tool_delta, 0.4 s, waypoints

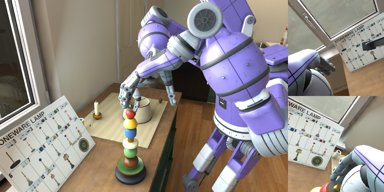R -41 381 691, 0 100 0, -78 0 62, 28, tips 14 24 124, 24 66 125, 6 68 125, -10 43 56. L 23 240 475, 0 100 0, 100 0 -9, 96, tips 15 12 123, 21 -106 124, 4 -106 125, -13 -107 122. Base. Camera 722, 1 44 90, 100 -3 0

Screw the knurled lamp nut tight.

R499500500501500401506t500497500i500503500m500502500r500500500 L501500500 B500500500
